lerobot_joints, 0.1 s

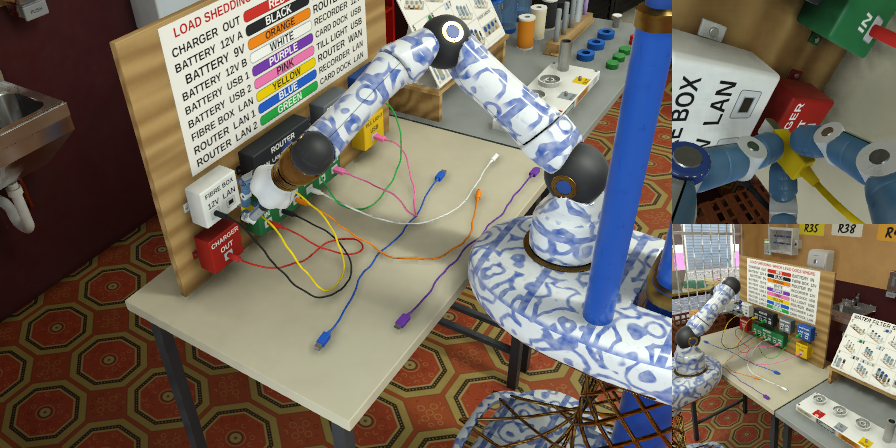R joints 2 49 67 99 81 -66 102, 589 321 187, 72 1 -70, -70 3 -72, 9, tips 0 -9 144, 12 6 146, -13 7 146. Torso joints 555. Base. Camera -273 1089 975, 52 -61 -60, -80 -60 -8
{"j1.pos": 2.4, "j2.pos": 48.7, "j3.pos": 67.1, "j4.pos": 98.9, "j5.pos": 81.0, "j6.pos": -66.1, "j7.pos": 101.8, "grip.pos": 6, "thumb_x.pos": 0.0, "thumb_y.pos": -8.9, "thumb_z.pos": 144.1, "index_x.pos": 12.4, "index_y.pos": 5.9, "index_z.pos": 146.3, "middle_x.pos": -12.6, "middle_y.pos": 6.7, "middle_z.pos": 146.1, "t1.pos": 555.0, "forward.pos": 0.0, "left.pos": 0.0, "turn_left.pos": 0.0}

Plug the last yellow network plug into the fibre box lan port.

{"j1.pos": 2.2, "j2.pos": 48.9, "j3.pos": 66.8, "j4.pos": 98.7, "j5.pos": 80.6, "j6.pos": -66.0, "j7.pos": 102.2, "grip.pos": 0, "thumb_x.pos": 0.0, "thumb_y.pos": -7.7, "thumb_z.pos": 143.5, "index_x.pos": -10.6, "index_y.pos": 1.9, "index_z.pos": 133.3, "middle_x.pos": 9.4, "middle_y.pos": 2.6, "middle_z.pos": 134.1, "t1.pos": 555.0, "forward.pos": 0.2, "left.pos": 0.0, "turn_left.pos": 0.0}
